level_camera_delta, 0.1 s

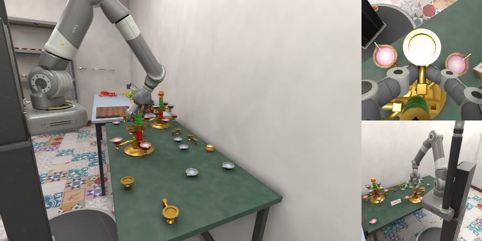R -263 261 933, -51 85 12, 23 0 97, 5, tips 0 -15 175, 30 95 176, 0 13 178, -30 95 176. Base. Camera 455, 1 28 96, 100 -5 0

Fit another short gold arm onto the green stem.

R505502495500502501495t500523489i500500500m500464479r500500500 B500500500
